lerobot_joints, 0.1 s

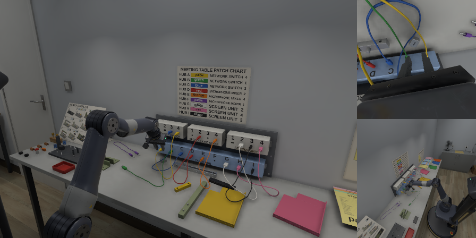R joints -2 38 64 6 46 -11, 700 42 106, 52 9 -85, -18 98 -1, 30. Torso joints 337. Base. Camera -267 -575 640, 85 43 -29, 45 -89 -1
{"j1.pos": -2.3, "j2.pos": 38.1, "j3.pos": 64.1, "j4.pos": 5.6, "j5.pos": 46.2, "j6.pos": -11.1, "grip.pos": 27, "t1.pos": 337.0, "forward.pos": 0.0, "left.pos": 0.0, "turn_left.pos": 0.0}

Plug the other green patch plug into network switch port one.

{"j1.pos": -3.4, "j2.pos": 32.7, "j3.pos": 71.5, "j4.pos": 14.1, "j5.pos": 46.7, "j6.pos": -27.3, "grip.pos": 27, "t1.pos": 336.9, "forward.pos": -0.1, "left.pos": -0.1, "turn_left.pos": 0.0}
